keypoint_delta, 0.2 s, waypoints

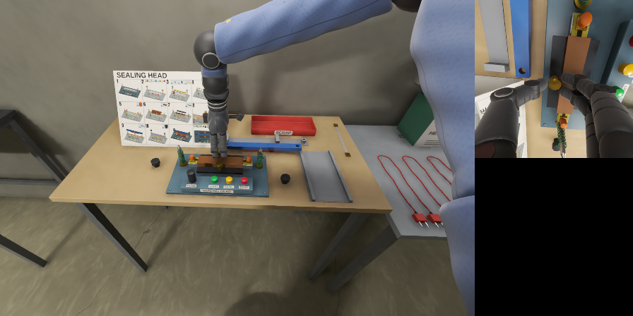R -64 511 583, 0 100 0, 0 0 -100, 24, tips 0 -24 177, 15 23 178, -15 23 178. Base. Head -4 43. Camera 574, 0 69 72, 100 0 0

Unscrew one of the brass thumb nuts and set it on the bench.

R500500500521500500479500500t500500500i500500501m500501501 B500500500
